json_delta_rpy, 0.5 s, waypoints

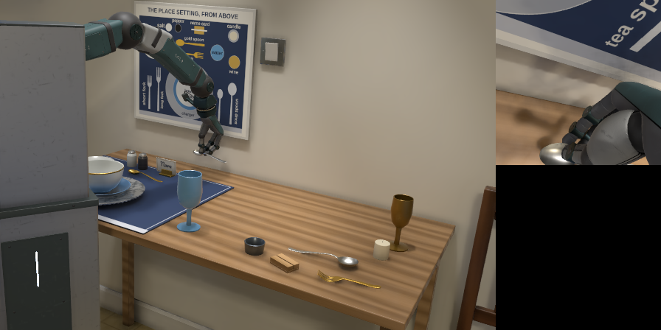R 336 -631 86, 10 34 -93, 5 -94 -34, 0, tips 15 41 124, 22 52 125, 4 52 125. Base. Camera -1250 168 583, 81 -50 -29, -51 -86 6

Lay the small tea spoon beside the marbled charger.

{"arm": {"position": {"x": 50.1, "y": 93.0, "z": 50.8}, "rotation": {"roll": 7.4, "pitch": -3.5, "yaw": -18.6}, "thumb": {"thumb_x": 2.2, "thumb_y": 17.2, "thumb_z": -7.0}, "index": {"index_x": -1.5, "index_y": -11.6, "index_z": -5.1}, "middle": {"middle_x": 0.3, "middle_y": -6.2, "middle_z": -3.2}}, "base": {"forward": -0.1, "left": 0.0, "turn_left": 0.0}}
